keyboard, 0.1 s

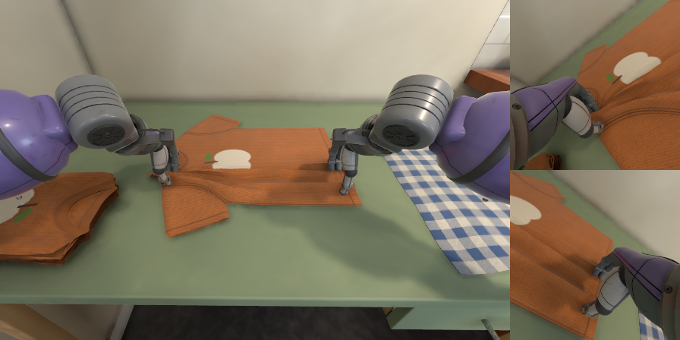R 179 318 372, -1 100 1, 1 -1 100, 59, tips 15 9 124, 21 83 125, 4 83 125, -12 81 122. L -184 319 376, 0 100 1, -1 1 -100, 20, tips 16 -32 123, 21 -66 124, 4 -69 124, -12 -66 122. Base. Head 0 39. Camera 1134, 0 63 78, 100 0 0

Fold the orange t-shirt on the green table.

R> x34 thumb 1 13 -3 index 0 -8 -1 middle 0 -4 -1 ring 0 -1 0 L> z24 thumb 0 6 0 index 0 -4 0 middle 0 -4 0 ring 0 -4 0
